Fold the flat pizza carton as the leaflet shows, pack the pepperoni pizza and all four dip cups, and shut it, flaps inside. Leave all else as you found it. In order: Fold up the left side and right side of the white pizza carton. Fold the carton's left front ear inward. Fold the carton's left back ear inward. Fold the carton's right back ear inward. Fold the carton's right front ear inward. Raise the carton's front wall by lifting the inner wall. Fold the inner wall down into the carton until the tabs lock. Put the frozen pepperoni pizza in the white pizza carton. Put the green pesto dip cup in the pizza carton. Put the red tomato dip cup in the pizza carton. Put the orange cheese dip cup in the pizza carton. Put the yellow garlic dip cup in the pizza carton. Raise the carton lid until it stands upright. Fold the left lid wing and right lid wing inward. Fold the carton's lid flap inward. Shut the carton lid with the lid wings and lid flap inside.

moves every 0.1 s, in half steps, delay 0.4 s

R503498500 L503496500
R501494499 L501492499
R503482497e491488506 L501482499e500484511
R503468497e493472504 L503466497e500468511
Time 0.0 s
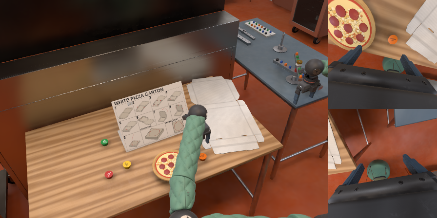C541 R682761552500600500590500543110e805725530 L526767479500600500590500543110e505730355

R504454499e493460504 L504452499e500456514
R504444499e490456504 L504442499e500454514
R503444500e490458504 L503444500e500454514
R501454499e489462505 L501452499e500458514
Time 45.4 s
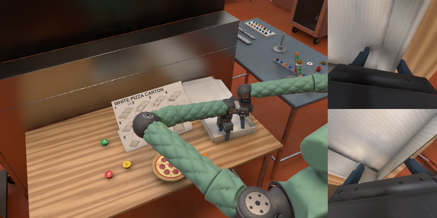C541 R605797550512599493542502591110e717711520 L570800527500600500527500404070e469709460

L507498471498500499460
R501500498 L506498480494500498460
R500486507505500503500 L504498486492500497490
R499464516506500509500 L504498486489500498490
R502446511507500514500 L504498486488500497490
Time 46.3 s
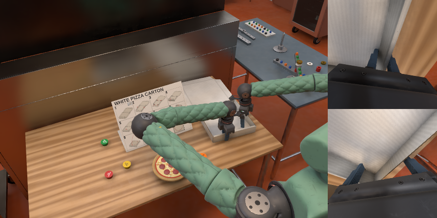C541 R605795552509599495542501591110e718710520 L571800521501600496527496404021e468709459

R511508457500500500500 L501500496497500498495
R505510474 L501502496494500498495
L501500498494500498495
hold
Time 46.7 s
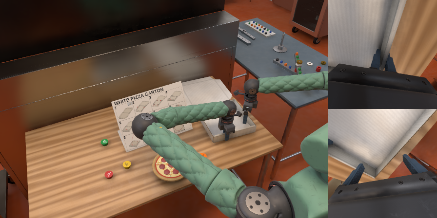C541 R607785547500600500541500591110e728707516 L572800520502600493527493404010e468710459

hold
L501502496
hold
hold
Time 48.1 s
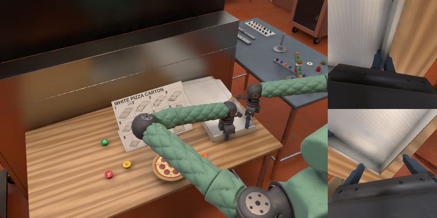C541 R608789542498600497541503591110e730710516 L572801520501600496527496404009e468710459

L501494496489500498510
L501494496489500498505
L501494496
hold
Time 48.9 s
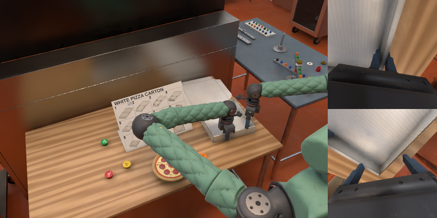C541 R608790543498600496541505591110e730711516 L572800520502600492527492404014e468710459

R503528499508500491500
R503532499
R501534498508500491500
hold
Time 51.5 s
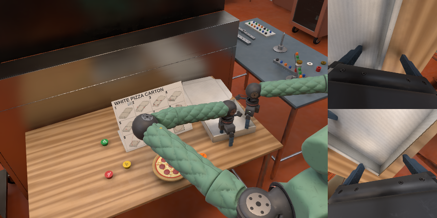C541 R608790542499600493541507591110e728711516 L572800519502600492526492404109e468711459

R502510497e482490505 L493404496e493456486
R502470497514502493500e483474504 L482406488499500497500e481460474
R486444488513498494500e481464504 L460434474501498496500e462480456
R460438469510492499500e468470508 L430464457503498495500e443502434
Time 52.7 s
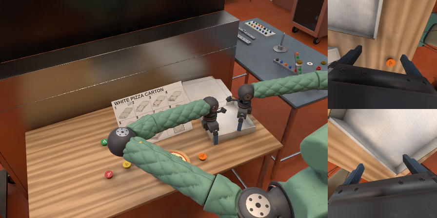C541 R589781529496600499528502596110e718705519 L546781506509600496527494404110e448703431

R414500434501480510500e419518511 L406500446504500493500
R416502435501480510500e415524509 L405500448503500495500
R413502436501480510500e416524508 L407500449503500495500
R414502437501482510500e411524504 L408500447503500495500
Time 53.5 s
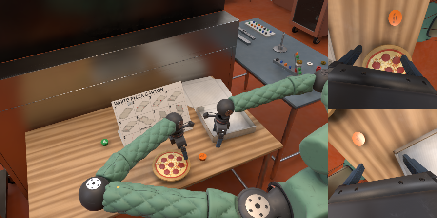C541 R552782503484599498499502600110e687709525 L506782484518598502527497404110e429713381

R413500436501480510500e405526488 L406498446504500493500
R414500434501480510500e409522486 L406498446504500493500
R435498450500486507500 L428498460
R470500473499492504500 L466500478501498498500
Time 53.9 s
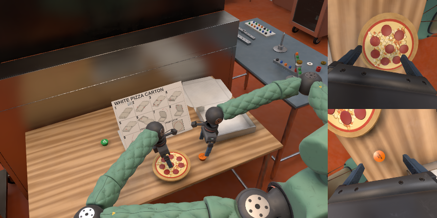C541 R534783489478598495485501599110e669712524 L486783473523597505527498404110e428719356

R496496495
L506496502
hold
hold
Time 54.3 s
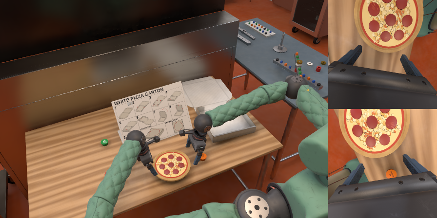C541 R518783478474596493473500596110e652714522 L469783464527596507527500404110e430724337

R499528497 L499526497
R499556497 L501554498
R499564497 L506562499
R497548498 L509548501
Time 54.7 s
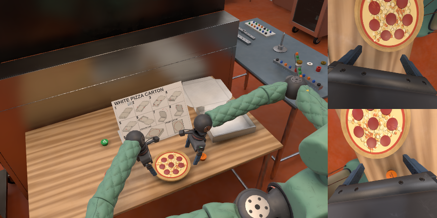C541 R518783478473596492472500596110e652715522 L469783464527596507528500404110e431725336

R492528495 L516526501
R486506493e469508492 L519506503
R486496493 L518496502
R489496495 L515496503
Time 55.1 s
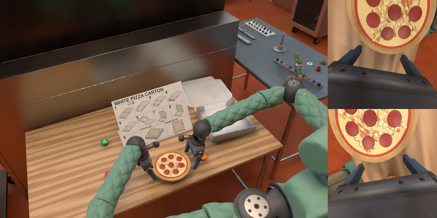C541 R517794478474596492472500596110e651721522 L469794464527596507528499404110e430725337

R492498495 L513496502
R491498496 L514496504
hold
R492496495 L515494503
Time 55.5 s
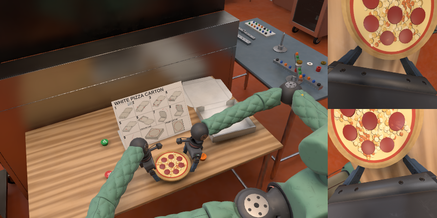C541 R514796477474596492472500596110e648722521 L472796465527596507528500404110e430724338

R493486493 L513484502
R493474493 L512474500
R494464494 L511464502
R494460494 L512462500
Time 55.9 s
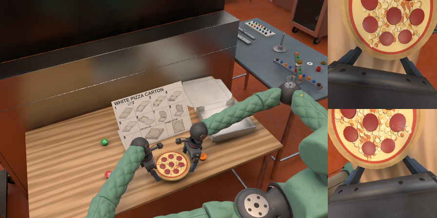C541 R514796477474596493472500596110e646722521 L473796465526596507528499404110e430724339

R496458495 L511460502
R496462495 L509462501
R496474495 L509474501
Re488500497
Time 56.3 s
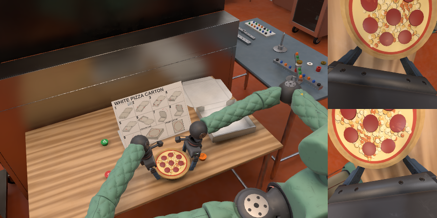C541 R514791477474596493473500596110e646719521 L473790465526596507528500404110e430724339

hold
hold
hold
hold
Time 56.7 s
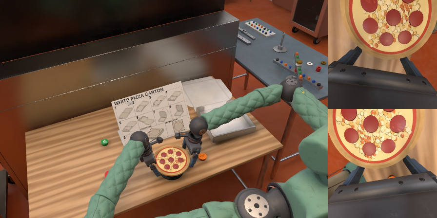C541 R513786477474596493473500596110e647717521 L473786465526596507528500404110e430723339

R507494504 L514494507
R517494514 L526494519
R536494536 L544496538
R552496553 L559496555
R561496564e563508513 L567496565502502501500
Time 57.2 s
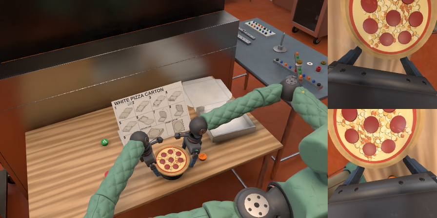C541 R513786477474596493473500596110e646716521 L473786465526596507528499404110e430723339

R563496568e564506511 L571494567
R563494565e566508509 L570494565
R562494562e565508507 L568494564e502474604
R563496565 L570496565
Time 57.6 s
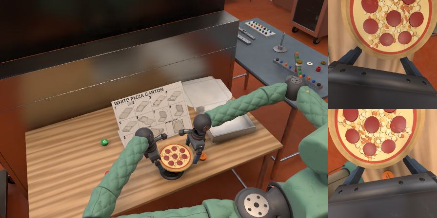C541 R521786485474596493472500596110e659717523 L482786474526596507528499404110e428720353

R563494568 L571494567
R563494568 L571496567
R564494566e562508500 L570496565
R564496566e556506498 L570494565
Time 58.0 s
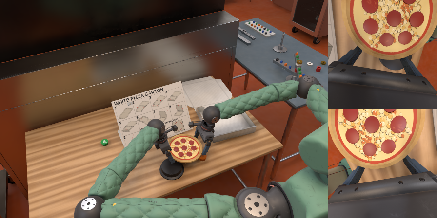C541 R534786498474596492472500596110e674717525 L494786488525596508528500404110e428716372

R564494566500504500500e554506497 L570494565
R563494568e553510496 L569494566
R563494568e554514494 L571496567
R565496566e552514493 L571498567e538496606
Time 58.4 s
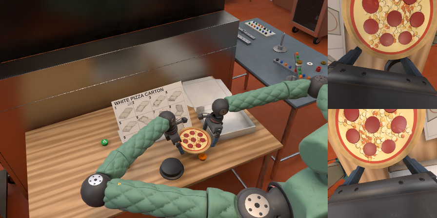C541 R546786511474596492472500596110e685718525 L506786500525596508529500404110e430714387

R563496565e549512491 L570496565e538494599
R563492565e546508492 L570492565501502498500e544492600
R564496566e544512491 L570496565e547498597
R563494565e542512491 L569494566
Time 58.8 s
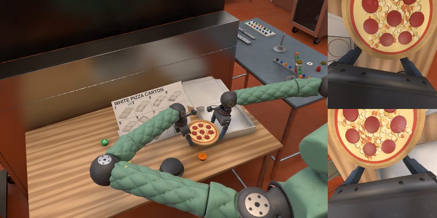C541 R560786526474596492472500596110e702719524 L521786516525596507528500404110e437711411

R563496565e539514492 L569494566
R563496565e534512491 L570494565e533498562
R563496565e532512492 L570494565
R563496565e527512491 L570498565
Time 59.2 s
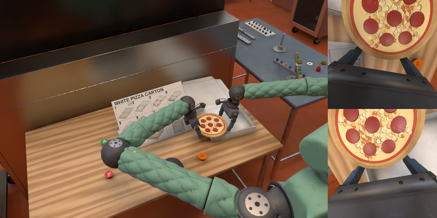C541 R574786540474596492472500596110e713719522 L534786529526596507528500404110e445709428

R561496564e526512493 L569496566
R544514546e512518496 L552516545
R526532526 L533530526501502498500
R511546509 L517548511
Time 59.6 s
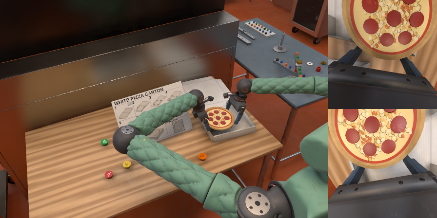C541 R587786554474596492473500596110e722720519 L546786543526596507528500404110e456707444

R502552501 L508552503
R498546496 L503548499
R498532496 L501530498
R502516497501500498500 L501516498501500503500
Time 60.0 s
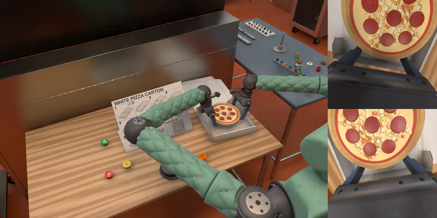C541 R594790562474596492473500596110e725722518 L555790551526596507528500404110e461709451

R506502499503500495500 L499502497498500506500
R507496500503500492500 L497498498497500508500
R507496500502500494500 L495498497497500508500
R507498500502500494500e478496507 L493498496498500506500
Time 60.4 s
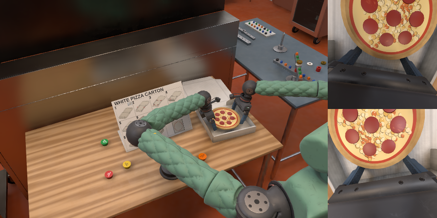C541 R595800563474596492474500596110e725727518 L555800552526596507527500404110e462715453

R509498501503500492500 L492498495499500509500e517496518
R512496500505500484500 L487498494496500517500e526486526
R515492503507500478500 L484494495493500522500e531476530
R512468500504500483500 L492466495495500516500
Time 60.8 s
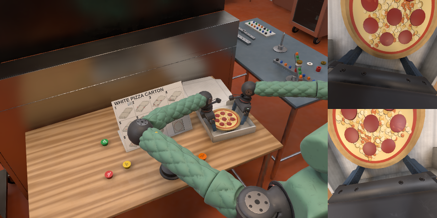C541 R596800563478597494474500596110e724726518 L554800552522597506527500404110e463714455

R507436500 L498436496
R504418498501500498500 L501416498
R501422496 L502422497e508474503
R499450497 L501450498
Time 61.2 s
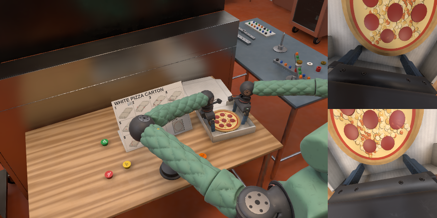C541 R598800564490599497474500596110e720720520 L551800551510599503527500404110e467708457

R501482498
L499498502
R500498500 L500498500
hold
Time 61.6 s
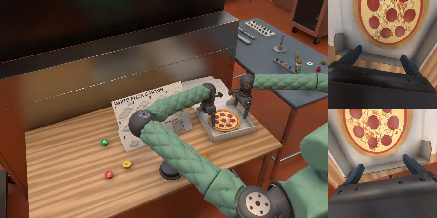C541 R599785563491600498474500596110e721714519 L552785551509600502527500404110e466701455

hold
R502494497 L502494497
R502494497 L503494495
hold
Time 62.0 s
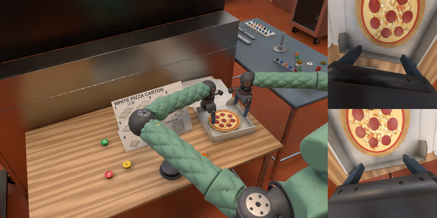C541 R599785564491600498474500596110e721714519 L551785551509600502527500404110e466701455

hold
hold
R526480505499524497500e507490497 L476496460497486501460
R554464512499550497500e528480490 L448496423494472501460
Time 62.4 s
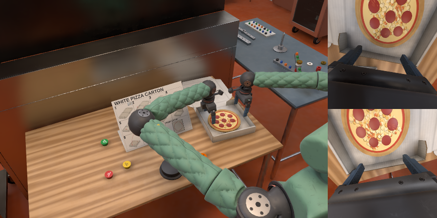C541 R599784564491600498474500596110e721714519 L552784551509600502527500404110e466701455

R569452514499564497500e541476484 L431496400494464501460
R568454513498562496500 L435498398494464501500
R566456516498562496500 L436498404492466502469
R566460519498562496500 L436500408492466502500e451504425
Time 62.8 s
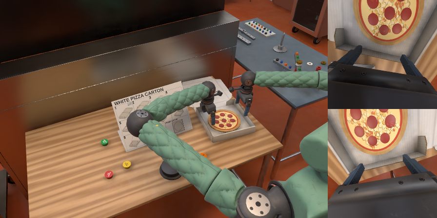C541 R602782565492600498484500599110e722713519 L548784546508600501533499406110e464701453

R567460518498562496500 L435502405492466502500
R568456516498562496500e530480484 L433498404492464502500
R569454514498562496500e531478482 L430498406492464502500
R569454514499562497500e527482484 L427496414493466500500
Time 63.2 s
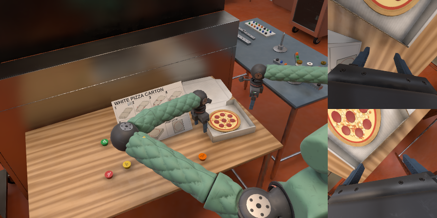C541 R618772568494600501535501594110e735706513 L533784524507600499558495419070e448700431

R568458516498562496500e524486485 L424496426493466500500
R568458516498562496500e521486485 L416498435492464502500
R570458517498562496500e521486485 L409500446492464502500
R567458515499558497500e521488485 L404498454493466500500
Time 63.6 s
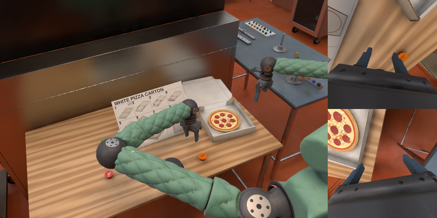C541 R632763572497600501572501569110e744701508 L518784505507600496576492436057e438702410

R544472510498538499500e509494494 L398498462493466500500
L395498470492466502500
L391498477492464502500
L390498478493466503500
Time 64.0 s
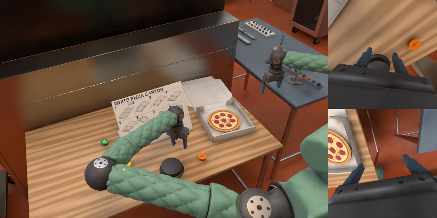C541 R644756575499600500593500537110e749698505 L502785495508599494589490455057e433705395

L392498480493466503500e495512461
L391496477493466503500e497506467
L391496477494464501500
R504498498 L391496477494464501500
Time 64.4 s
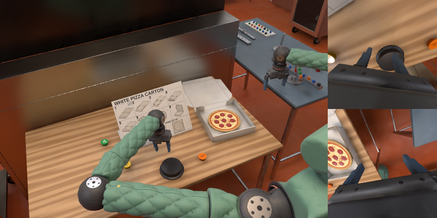C541 R647754576500600500597500526110e751696503 L477785488510599490598488482057e429711375

L390496478493464503500
L392496480493466503500
L393498481493466503500e500502500
L397496486493466503500e500496507
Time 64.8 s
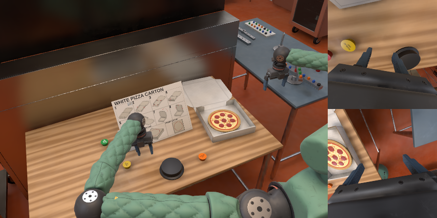C541 R647754576500600500596500526110e752697503 L457785484512599489599488505057e428713367

L404496497493466503500e501488524
L411496512494466501500
L418496530493464503500
L423496548492462502500
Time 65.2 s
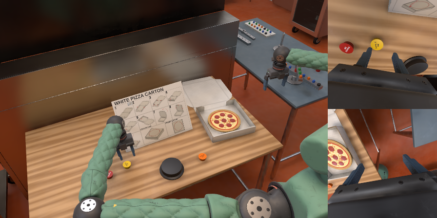C541 R647754576500600500596500526110e752697503 L433785480514598487595490530057e428716361

L438496569492464502500
L447496589493462503500
L456494605493462503500e525478648
L460494612493462503500e536484662
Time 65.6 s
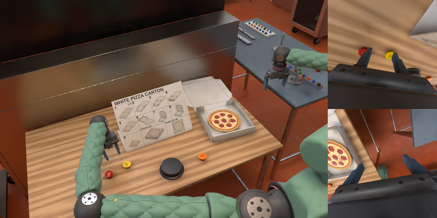C541 R647754576500600500596500526110e752697503 L413785486518597486582493557057e428713370

L464494617493462503500e547496674
L466496614495464504500e554514674
L481496573498478503500e543514621
L496496528e523514563
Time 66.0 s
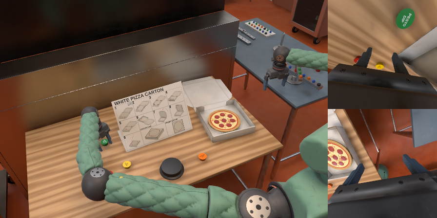C541 R647754576500600500596500526110e752696503 L402785506521597486564497577057e432709395

L501494498502498501500
L505494496
hold
hold
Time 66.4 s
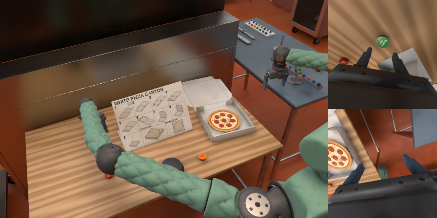C541 R647754576500600500596500527110e752696503 L396785522523597487550500587057e439709414

R503502502 L503498502
R503502502 L503498502
R504502501 L504496501
R503500499
